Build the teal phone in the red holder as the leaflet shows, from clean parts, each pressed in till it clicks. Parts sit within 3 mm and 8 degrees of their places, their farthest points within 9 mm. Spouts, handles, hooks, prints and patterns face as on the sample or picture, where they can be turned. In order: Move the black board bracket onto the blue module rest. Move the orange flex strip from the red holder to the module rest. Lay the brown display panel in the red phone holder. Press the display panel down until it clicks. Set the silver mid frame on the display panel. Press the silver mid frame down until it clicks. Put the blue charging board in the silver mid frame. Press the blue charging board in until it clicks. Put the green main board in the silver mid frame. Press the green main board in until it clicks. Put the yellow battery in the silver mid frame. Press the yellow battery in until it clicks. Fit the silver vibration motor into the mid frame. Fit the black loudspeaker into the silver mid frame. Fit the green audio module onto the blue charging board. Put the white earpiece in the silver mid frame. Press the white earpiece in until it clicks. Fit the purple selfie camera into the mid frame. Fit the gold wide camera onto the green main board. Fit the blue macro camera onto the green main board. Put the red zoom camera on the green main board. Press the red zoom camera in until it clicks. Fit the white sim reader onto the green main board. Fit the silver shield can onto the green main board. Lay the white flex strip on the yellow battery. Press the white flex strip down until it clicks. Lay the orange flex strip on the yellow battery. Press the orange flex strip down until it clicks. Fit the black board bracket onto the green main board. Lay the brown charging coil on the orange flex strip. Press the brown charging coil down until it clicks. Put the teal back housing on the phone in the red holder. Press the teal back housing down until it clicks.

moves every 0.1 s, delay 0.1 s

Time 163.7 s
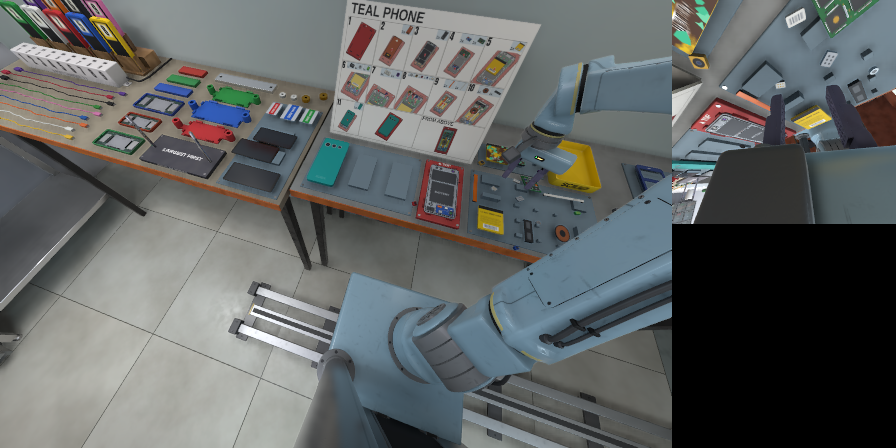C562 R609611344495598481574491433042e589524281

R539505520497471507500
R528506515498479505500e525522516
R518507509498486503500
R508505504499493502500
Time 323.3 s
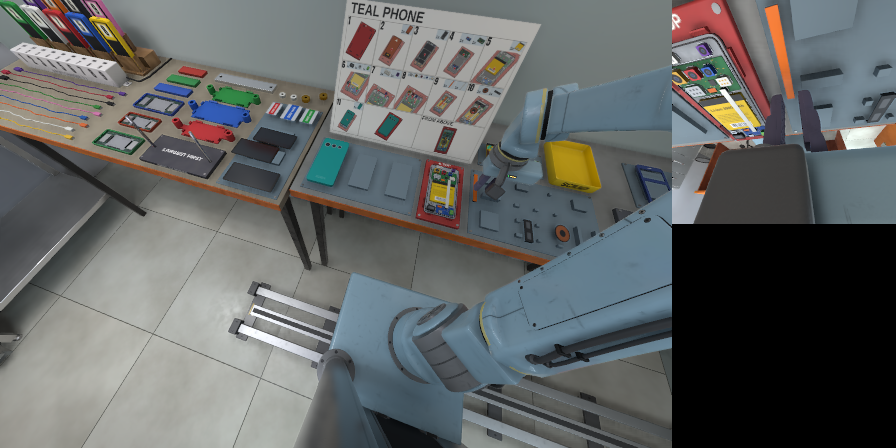C562 R588614336500600499596500471015e574516271

R500500500500500500500
hold
hold
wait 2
R502505507
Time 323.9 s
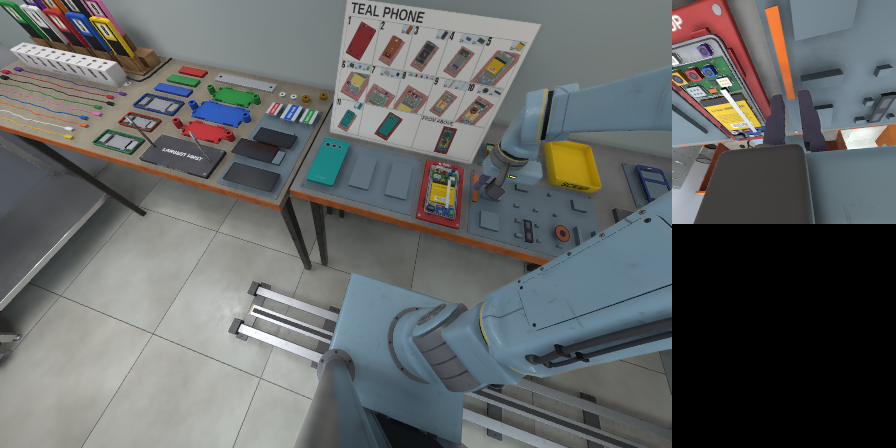C562 R588614336500600500596500471015e574516271

R504510513
R504510514
R502508511
R502508506
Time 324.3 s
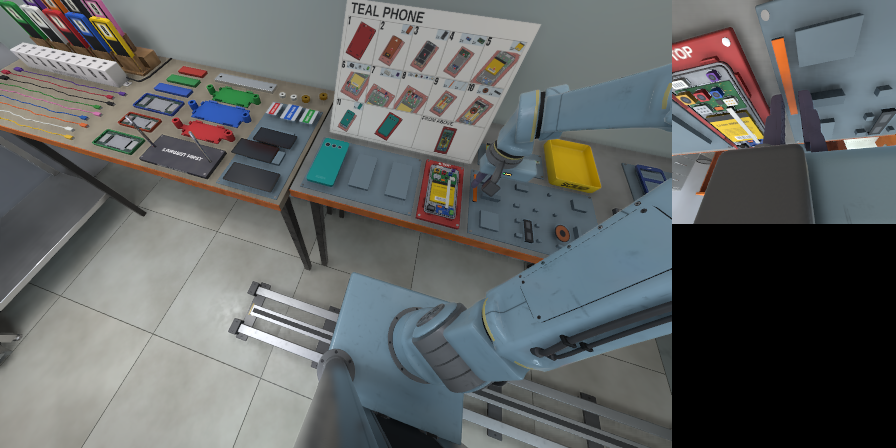C562 R589617341500600500596500471015e578518275

R501507502
R500505500
R500503500
hold
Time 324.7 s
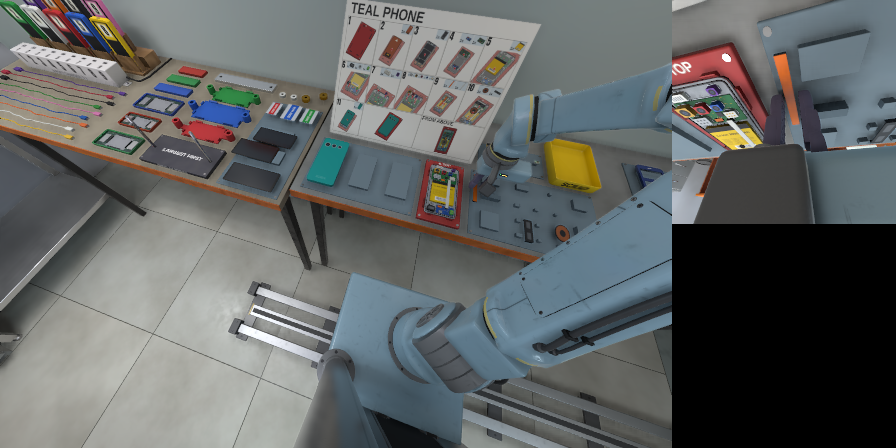C562 R589620342500600500596500471015e580519278

hold
R500500500500500500494
hold
hold
R500500500500500500497
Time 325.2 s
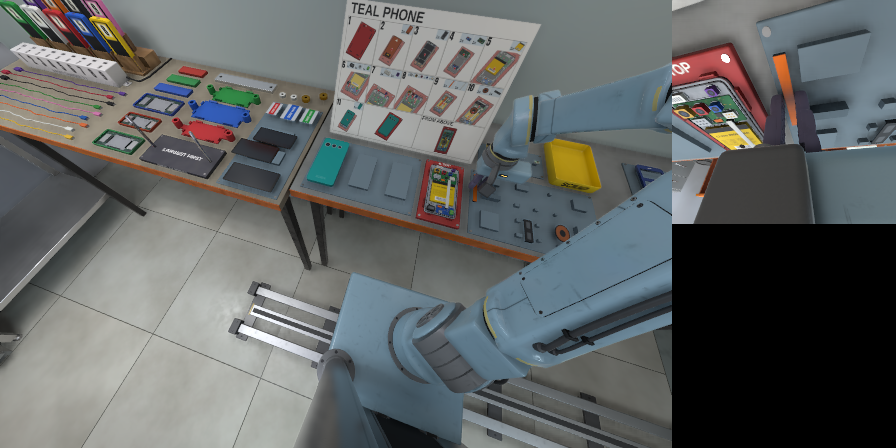C562 R589620342500600500596500471009e580519278

hold
hold
R500500500500500500506
hold
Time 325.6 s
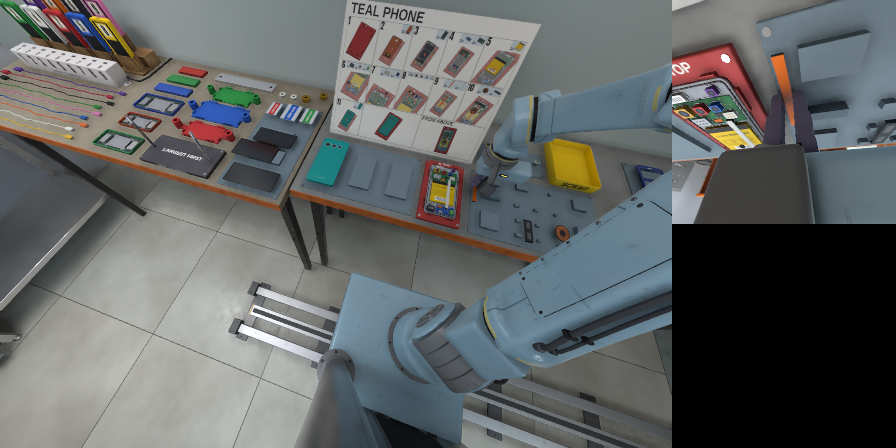C562 R589620342500600500596500471009e580519278

hold
hold
hold
R500494500
R498486499
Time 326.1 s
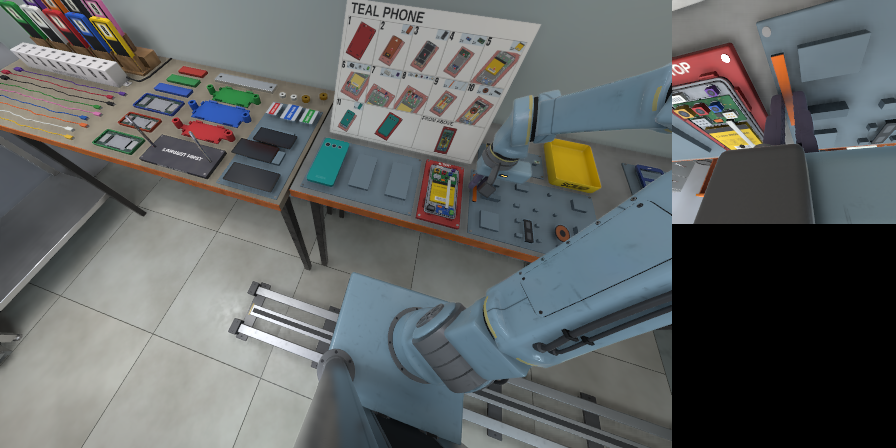C562 R589620342500600500596500471010e580519278

R488481497
R475480494
R457487490
R446497487
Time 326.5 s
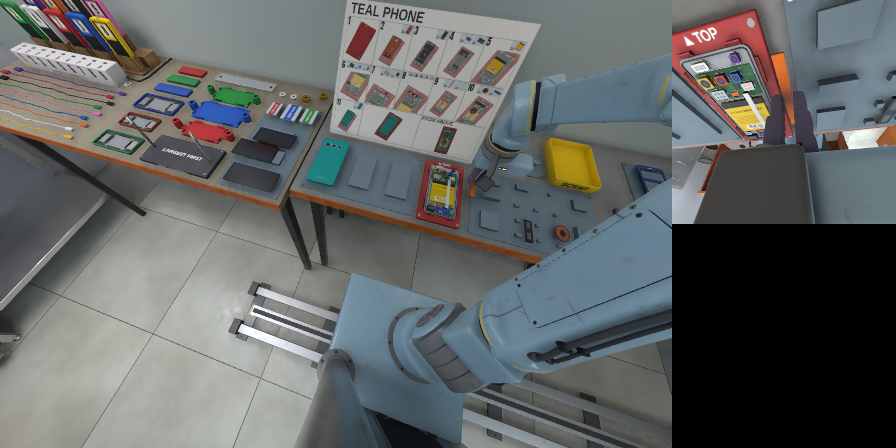C562 R581612340500600500596500470010e574516273

R457504490
R475507494
R489505498
hold
